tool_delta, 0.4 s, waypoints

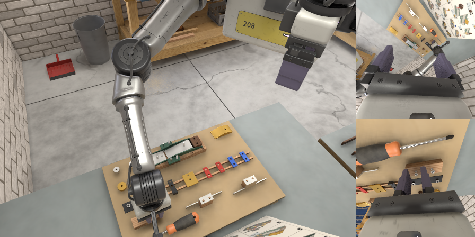R -70 734 263, 0 100 0, -91 0 -41, 24. L 211 275 360, 0 100 0, -53 -1 -85, 94. Base. Camera 808, 0 76 65, 100 0 0

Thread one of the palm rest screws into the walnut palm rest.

R500499515500500500500 L500500500 B500500500
